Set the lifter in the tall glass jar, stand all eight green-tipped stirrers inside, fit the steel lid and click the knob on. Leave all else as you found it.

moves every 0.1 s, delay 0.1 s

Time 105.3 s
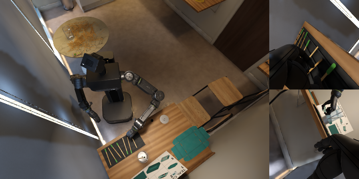C565 R403851333510589456583468455080t513490603i518589604m503590605r489590602l476588586e348810428 L493836290513596475589500545011t514477591i515444592m505464562r492466555l482467550e553783369

L500517501
L500515501
L500512501
L500510501
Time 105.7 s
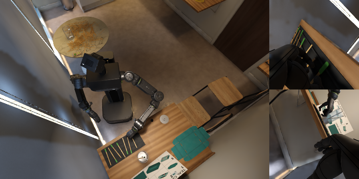C565 R403851333510589456583468455080t513490603i518589604m503590605r489590602l476588586e348810428 L493842290513596475589499545011t514477591i515444592m505464562r492466555l482467550e552785369

hold
hold
hold
hold
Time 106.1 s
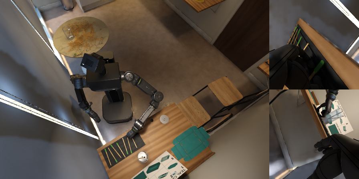C565 R403851333510589456583468455080t513490603i518589604m503590605r489590602l476588586e348810428 L493844290513596475589499545011t514477591i515444592m505464562r492466555l482467550e551786369

Lt500497500i500503500
Lt500495500i500505500
hold
Li501505500
Li501505500
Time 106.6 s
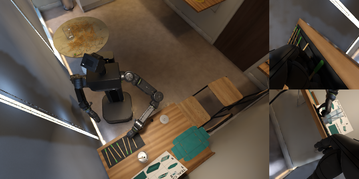C565 R403851333510589456583468455080t513490603i518589604m503590605r489590602l476588586e348810428 L493844290513596475589499545005t515473591i515448592m505464562r492466555l482467550e551786369

Lt500499500i501505500
Lt500498500i500505500
Lt500501500i500501500
Lt500498498i500502498m500500499r500500499l500500499
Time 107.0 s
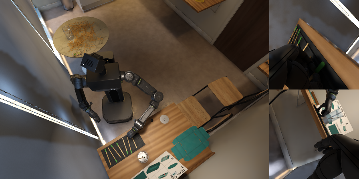C565 R403851333510589456583468455080t513490603i518589604m503590605r489590602l476588586e348810428 L493844290513596475589500545001t514472591i515453592m505464562r492466555l482467550e551786369

Li501503498m500500497r500500497l500500498
Lt501496498i501504498l501500498
Lm500500497l501500498
Lm500500497r500500498l501500498
Lr500500498
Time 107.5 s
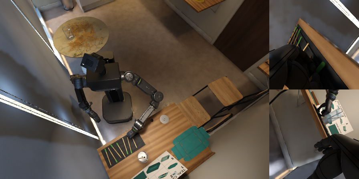C565 R403851333510589456583468455080t513490603i518589604m503590605r489590602l476588586e348810428 L493844290513596475589499545000t514472590i516454591m505463559r492466553l482467548e551786369

Lm500500498l500500498
Lr500499498l500499499
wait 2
L500485501501497504500e504492501
L500471500502494508500
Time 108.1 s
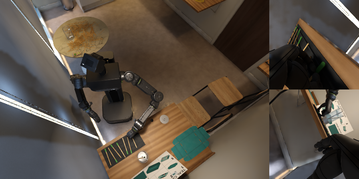C565 R403851333510589456583468455080t513490603i518589604m503590605r489590602l476588586e348810428 L493844290513596475589499545000t515472590i516454591m505463556r492466550l482466546e551786369

L502457499504491513500
L503451499506489517500
L503448498507487520500
L504447497507486521500
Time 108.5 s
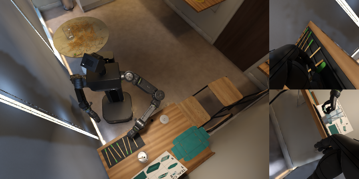C565 R403851333510589456583468455080t513490603i518589604m503590605r489590602l476588586e348810428 L493834290504598479585508552000t515472590i516454591m505463556r492466550l482466546e554782370

L503448497507486521500
L504448497507486521500
L504448497507487521500
L504448497507487521500
